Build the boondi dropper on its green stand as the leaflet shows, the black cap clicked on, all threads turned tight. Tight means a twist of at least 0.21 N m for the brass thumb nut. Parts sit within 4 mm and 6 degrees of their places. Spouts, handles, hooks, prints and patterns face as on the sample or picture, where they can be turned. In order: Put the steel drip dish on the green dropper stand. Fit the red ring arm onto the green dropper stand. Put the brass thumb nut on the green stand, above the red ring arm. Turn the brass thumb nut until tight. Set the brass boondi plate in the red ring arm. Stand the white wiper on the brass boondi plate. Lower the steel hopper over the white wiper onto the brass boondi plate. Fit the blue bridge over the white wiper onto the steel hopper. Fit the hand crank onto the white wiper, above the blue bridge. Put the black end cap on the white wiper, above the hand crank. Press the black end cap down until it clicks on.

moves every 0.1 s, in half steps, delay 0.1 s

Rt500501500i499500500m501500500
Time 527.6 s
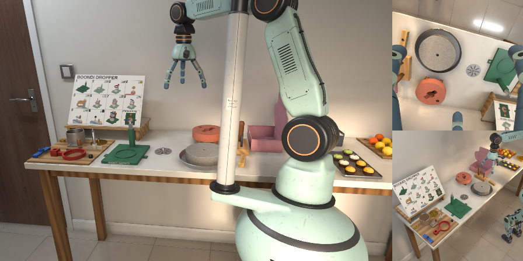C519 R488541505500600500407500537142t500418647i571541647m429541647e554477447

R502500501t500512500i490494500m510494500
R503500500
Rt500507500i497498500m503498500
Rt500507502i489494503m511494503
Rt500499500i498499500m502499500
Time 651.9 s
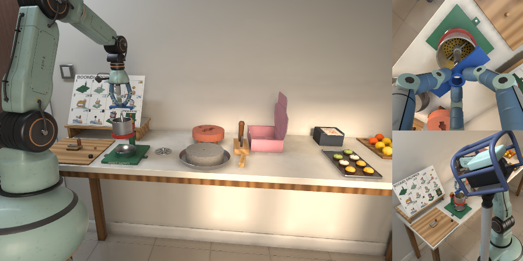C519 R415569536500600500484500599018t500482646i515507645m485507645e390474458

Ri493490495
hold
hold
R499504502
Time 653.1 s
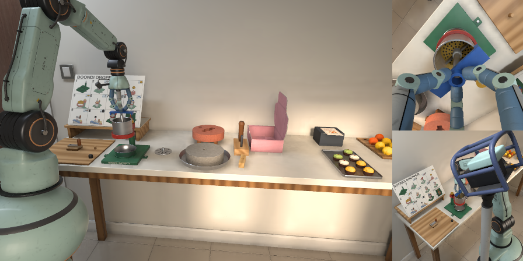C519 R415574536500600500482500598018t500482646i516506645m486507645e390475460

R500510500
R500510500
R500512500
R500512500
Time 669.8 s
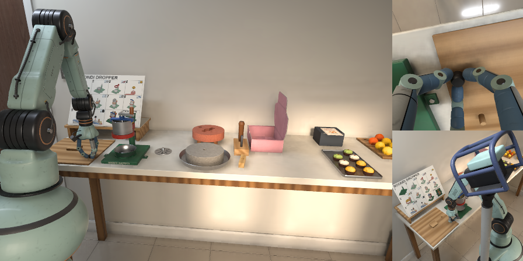C519 R376628528500600500431500572018t500484647i514509647m485508647e381489485

Rt500512495i486492492m512493493
Rt500510495
Ri488493494
Rt500509496
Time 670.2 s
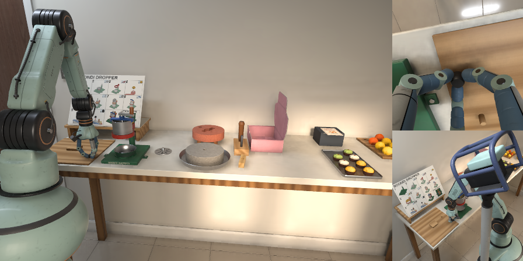C519 R376628528500600500431500572015t500485646i513508645m486508646e381489485

hold
hold
R500476500
R500450500
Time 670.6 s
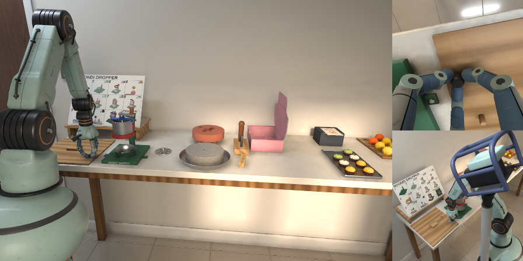C519 R376628528500600500431500572015t500485646i513508646m486508646e381489485

R501422498
R503402500
R512394504t500510495i487493493m513493493
R524394505t500511495i486492492m515492492
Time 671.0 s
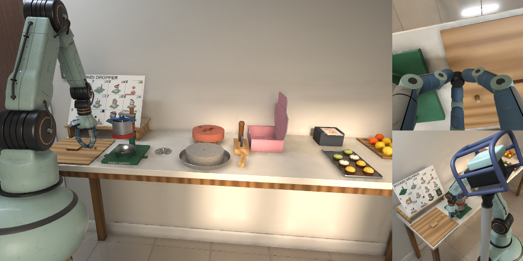C519 R376612528500600501431500572015t500485646i513508646m486508646e381481473

R539398508t500513494i484491491m517491491
R553404511t500513493i483490490m517491490
R567414516
R576424518
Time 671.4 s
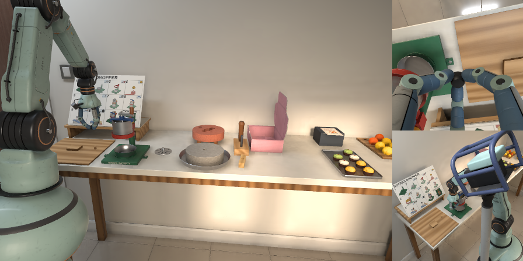C519 R384590529500600501431499572014t500486646i512508646m486507646e383474460

R585432519
R588438519
R589440520
R579452517
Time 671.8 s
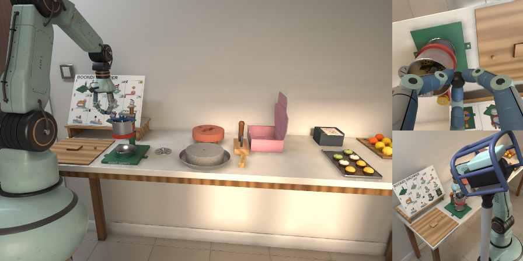C519 R402574533500600501431499572014t500486645i512508646m486507646e387473456

R553484511
R527514507
R509518504t500510495i486492492m515492492
Rt500508496i489493494m512494493
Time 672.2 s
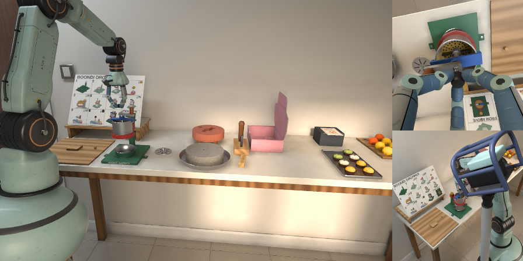C519 R415570535500600500431500572014t500486645i512508646m486507646e390474458

hold
hold
R498502499503500500500m512494494
R500506497508500496500
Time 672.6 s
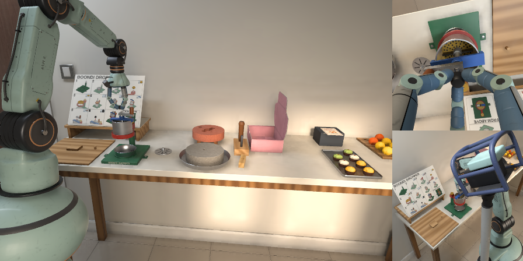C519 R415571536500600500431500572014t500485646i513507646m486508645e390474459

R501510496509500494500
R502512497507500497500
R503512500
R502512501
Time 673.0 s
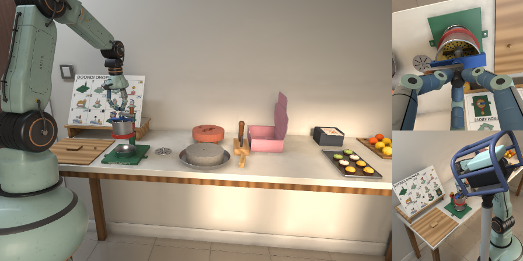C519 R415573535503600506431498572015t500485646i513507646m486508646e389473456

R499512502501500498500
R498512499
R500508500
Rt500510496i487494494m513493493
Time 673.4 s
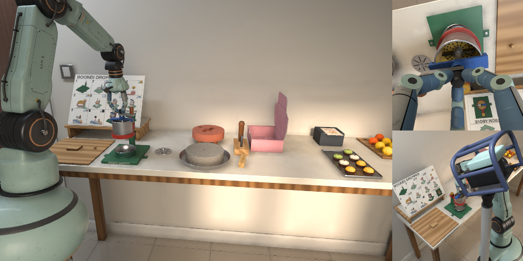C519 R415575535503600506431498572014t500485646i513507646m486508646e389473457

R500500500t500511495i486493493m515492492
hold
Ri486492492
hold
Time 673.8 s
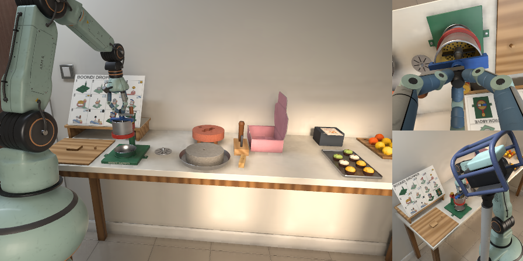C519 R415575535503600506431498572014t500486646i513508646m486508646e389473457

hold
hold
Rt500506497i492495496m508495496
Rt500501500i499500500m501499500
Rt500498500i502501500m498501500
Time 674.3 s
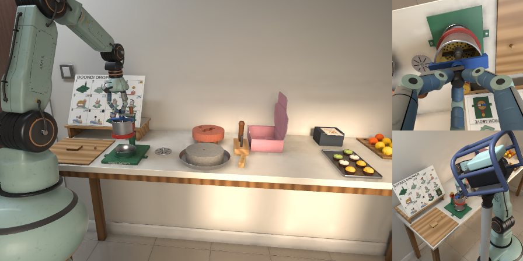C519 R415575535503600506431498572014t500486646i513508646m486508646e389473457

Rt500496500i503502500m497502500
Rt500493500i506503500m495504500
Rt500493500i506503500m494504500
Rm497502500
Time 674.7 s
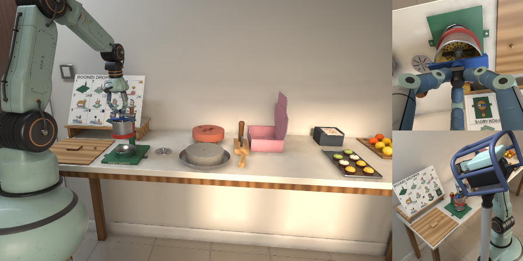C519 R415575535503600506431498572022t500481646i516510646m483510646e389473457

hold
R502494501499500502500m500500501
R500486503495500504500
R500480503492500504500t500500501
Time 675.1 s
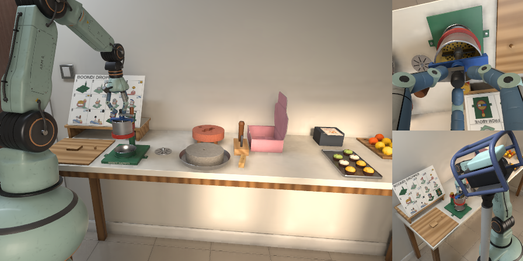C519 R415575535503600506431498572031t500476646i520512646m479512646e389473457

R500478503492500504500
R500484503493500503500
R499492502
hold
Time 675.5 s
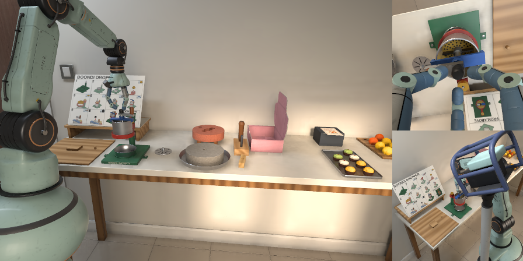C519 R415571536500600501431500572032t500476647i520512646m479512647e390474459

hold
Rt500506500i497498501m505497500
hold
Rt500506500i496498501m505497500
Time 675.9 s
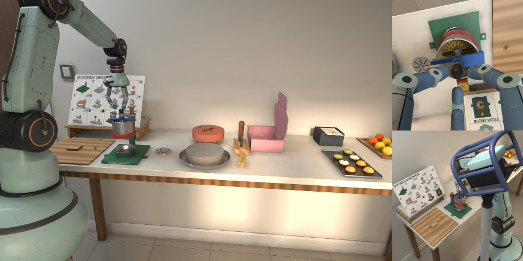C519 R415570536500600500431500572028t500479647i519512647m481511647e390474459

Rt500506500i495497500m505497500
Rt500506500i495497500m505497500
Rt500506499i494496499m505497499
Rt500506499i495497499m506497499
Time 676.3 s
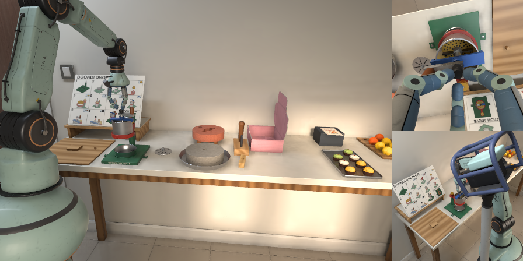C519 R415570536500600500431500572014t500487647i514508647m487507647e390474459

Rt500505500i495497500m505497500
Rt500504500i496497500m504498500
Rt500504500i496497500m504497500
Rt500504500i495497500m505497500
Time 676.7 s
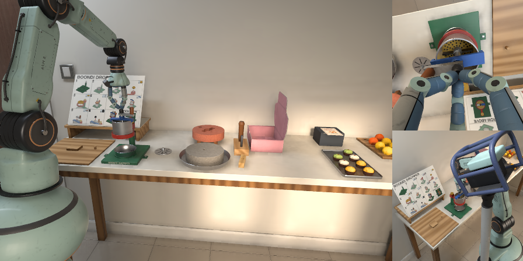C519 R415570536500600500431500572002t500492647i509505647m492505647e390474459

Rt500501499i498499499m502499499
Rt500505498i494497497m506496497
Rt500506497i493496496m507496496
Rt500506498
R500504500
R500510500
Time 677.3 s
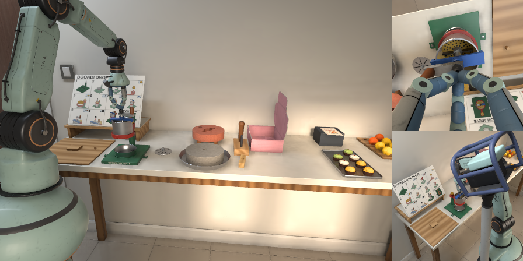C519 R415570536500600500431500572000t500494647i507504647m494504647e390474459

R500516500
R501522498t500514492i482490488m518489488
R502528501t500525483i470483475m530482474
R502534501t500531476i464479464m536478463
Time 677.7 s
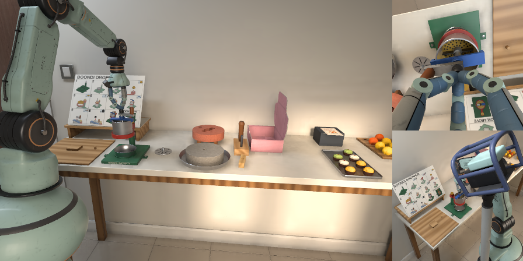C519 R415571536501600501431500572000t500494647i506504647m494504647e390474459

R500536500t500530477
Rm535478465
Rt500529478i465479466
hold
hold
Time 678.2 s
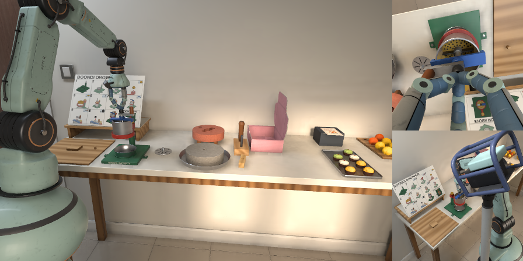C519 R415571536501600501431500572000t500496646i505504646m495504646e390474459

R500520500
R500506500
R498490496
R494474488t500528478i466480466
R483464473t500517487i476485478m524485478
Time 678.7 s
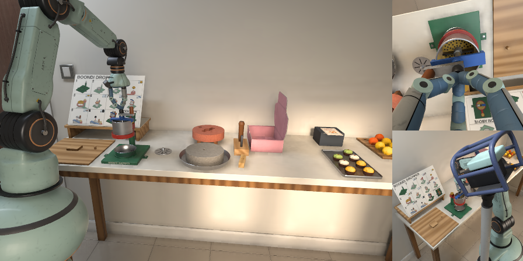C519 R415571536500600500431500572000t500496646i505504646m495504646e390474459

R473466456t500493498i500499495m499499495
R464464440t500481500i519510500m481510500
R459460431t500476501i520512501m479512501
R459462431t500481502i518511503
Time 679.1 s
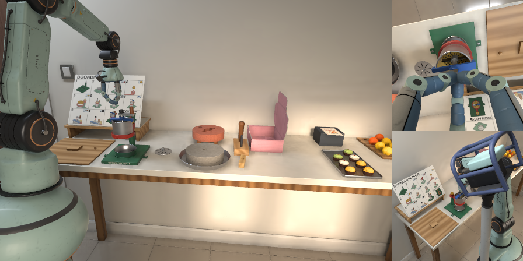C519 R410563527501600501431500572004t500489644i509504644m492505644e386470448

R465466438
R472474453
R481482469
R490492486
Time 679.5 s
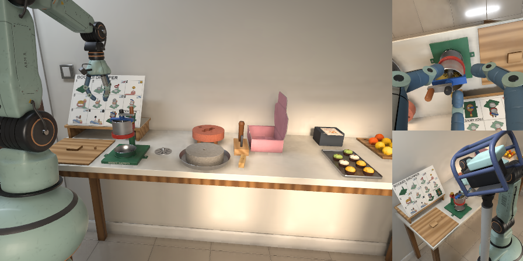C519 R402555514501600501431500572044t500470646i526515646m474515646e381468432

R498498496
hold
hold
hold
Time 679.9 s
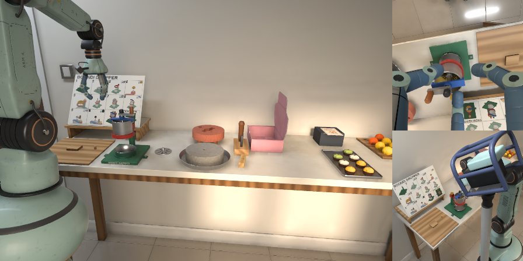C519 R400554512500600500431500572045t500470646i526515646m474515646e381467430

hold
hold
hold
hold
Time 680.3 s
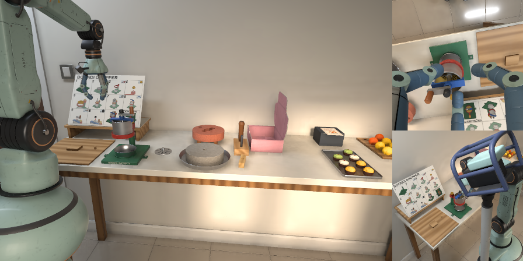C519 R400554512500600500431500572045t500470646i526515646m474515646e381467430

hold
hold
hold
hold
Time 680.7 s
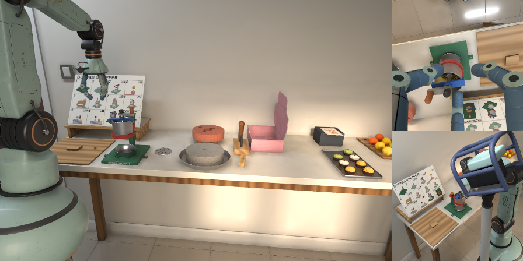C519 R400554512500600500431500572045t500470646i526515646m474515646e381467430

done
